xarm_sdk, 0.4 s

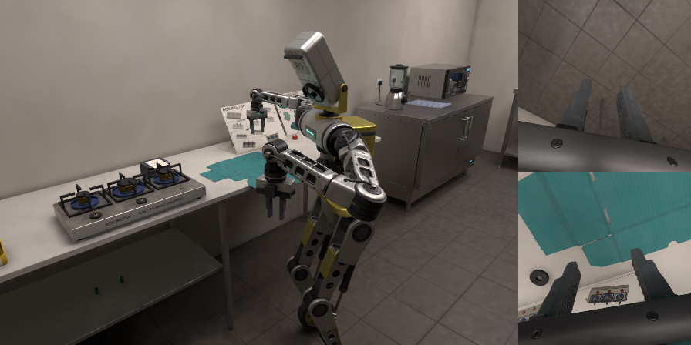R 169 -688 160, 1 0 -100, 94 33 1, 58. L 330 300 164, 0 0 -100, -77 63 0, 30. Base. Camera 587 1248 702, -20 -91 -37, -97 22 -3
right.set_servo_cartesian([168.7, -688.2, 159.7, 179.7, 0.2, 109.5])
right.set_gripper_position(450)
left.set_servo_cartesian([330.5, 299.7, 163.9, -179.9, 0.2, -129.2])
left.set_gripper_position(232)
base.move(0.0, 0.0, 0.0)

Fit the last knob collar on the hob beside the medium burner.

right.set_servo_cartesian([170.9, -687.4, 160.1, 180.0, 0.2, 109.6])
left.set_servo_cartesian([331.7, 300.4, 163.1, -180.0, 0.0, -129.2])
base.move(1.2, 0.1, -4.9)
